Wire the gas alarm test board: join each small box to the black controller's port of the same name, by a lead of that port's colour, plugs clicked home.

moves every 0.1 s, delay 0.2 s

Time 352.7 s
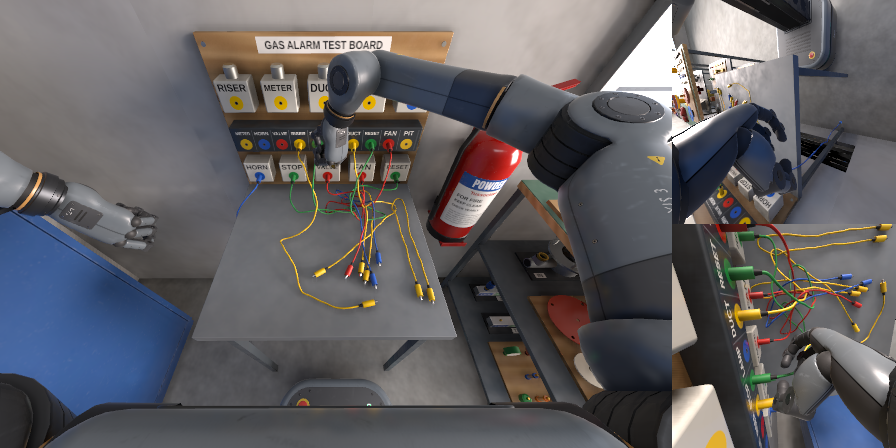C550 R490581375437552558532585458008t517529607i525563608m506544575r487540567e579534302 L399591323495569572421453540014t517475607i526432609m506456575r487460567e379525218 E500550

R539496462486511511500 L496532524506502487500
R542499466482515515500e547506469 L498534525507502487500
R544500468479519517500 L499537526507502486500
R544500469480522516500 L500538526507502486500
R543501470482524513500 L502538525507502487500
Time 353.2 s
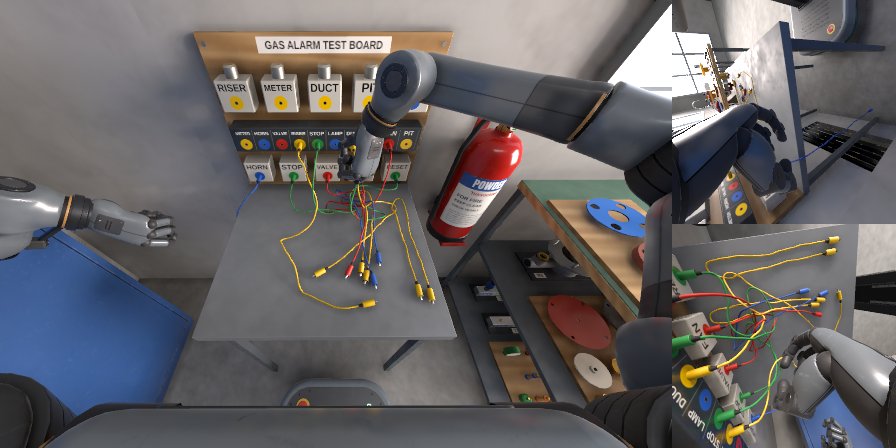C550 R509578355439553559507578438006t517530608i525563609m506544575r487540567e604535287 L397608336515559579413471539014t517475607i526432609m506456575r487460567e375531235 E500550

R543502470484526510500 L504538523506502487500
R544502471485528506500 L506538522506502487500e505529543
R544502472487529501500 L507536519506501487500e508532541
R545502472489530497500 L508535517506501487500
R544502472491529492500 L508533514505501488500
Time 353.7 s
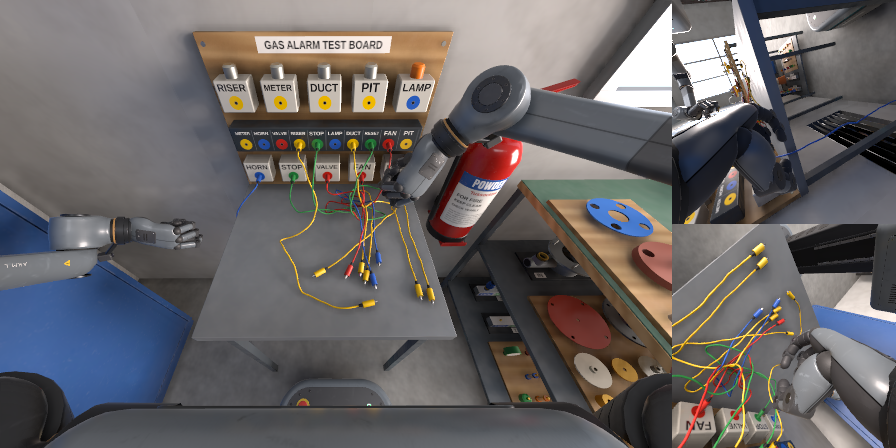C550 R534578339459561568459554427006t517530608i525563609m506544575r487540567e620532261 L398628349531545584409489540014t517475607i526432609m506456575r487460567e376545259 E500550

R544503473493528488500 L509531510505501489500
R544503475494526485500 L509527507503501493500
R543503477495522484500 L508523506502500496500
R540504479497518486500 L507520504
R536504482498513488500 L507516502500500500500
